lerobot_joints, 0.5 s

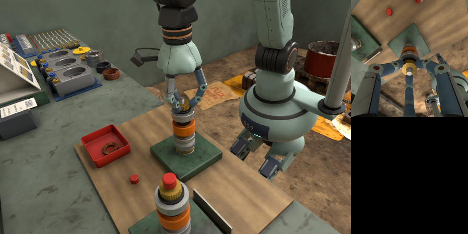R joints -11 9 81 -2 79 166, 467 87 1060, 0 0 -100, -90 -43 0, 30, tips 0 -23 146, 19 12 146, -21 11 146. Torso joints 156. Base. Camera 734 474 1365, -43 -68 -60, -81 58 -7
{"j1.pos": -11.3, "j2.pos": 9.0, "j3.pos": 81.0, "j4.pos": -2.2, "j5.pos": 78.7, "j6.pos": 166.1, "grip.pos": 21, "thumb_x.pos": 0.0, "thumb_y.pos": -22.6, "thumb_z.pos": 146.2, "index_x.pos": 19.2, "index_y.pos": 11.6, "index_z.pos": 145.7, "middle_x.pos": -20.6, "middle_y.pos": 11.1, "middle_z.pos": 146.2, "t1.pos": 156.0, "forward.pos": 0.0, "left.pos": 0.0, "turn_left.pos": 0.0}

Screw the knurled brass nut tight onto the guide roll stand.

{"j1.pos": -11.3, "j2.pos": 8.9, "j3.pos": 81.1, "j4.pos": -2.1, "j5.pos": 78.8, "j6.pos": 152.2, "grip.pos": 12, "thumb_x.pos": 0.0, "thumb_y.pos": -23.2, "thumb_z.pos": 146.2, "index_x.pos": 19.6, "index_y.pos": 12.3, "index_z.pos": 145.7, "middle_x.pos": -21.3, "middle_y.pos": 11.9, "middle_z.pos": 146.2, "t1.pos": 156.1, "forward.pos": 0.0, "left.pos": 0.1, "turn_left.pos": 0.0}
